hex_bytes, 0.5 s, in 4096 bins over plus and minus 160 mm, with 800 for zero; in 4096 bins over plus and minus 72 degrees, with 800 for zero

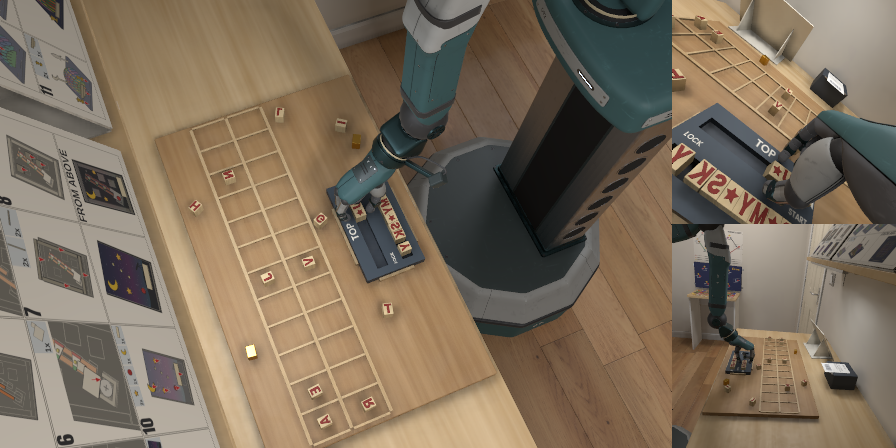R 66 1159 517, 3 100 -8, -92 0 -38, 16, tips 15 25 124, 15 70 125, 6 42 72. Base. Camera 1206, 2 92 39, 100 -2 0

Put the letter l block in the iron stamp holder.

57D8836887EF7EF8A6D318008008008007F180180181081C800800800
